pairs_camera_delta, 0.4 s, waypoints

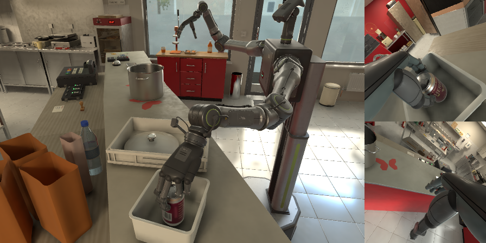R 40 -681 1900, 0 88 47, -99 -7 13, 114, tips 18 -13 147, 25 124 148, 5 125 149, -15 125 145, -33 123 122. L -27 215 679, -6 92 39, 56 -29 78, 59, tips 18 -15 148, 28 -92 149, 8 -93 149, -12 -51 67, -26 -50 60. Camera 607, 0 -89 -46

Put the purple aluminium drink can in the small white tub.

R: position x=-1 y=+0 z=+0 rotation rx=+0.0 ry=+0.0 rz=+0.0 | L: position x=+0 y=+4 z=+2 grip=+6 thumb thumb_x=+0 thumb_y=+3 thumb_z=+0 index index_x=+0 index_y=-4 index_z=+0 middle middle_x=+0 middle_y=-4 middle_z=+0 ring ring_x=+0 ring_y=+0 ring_z=+0 little little_x=+0 little_y=+0 little_z=+0
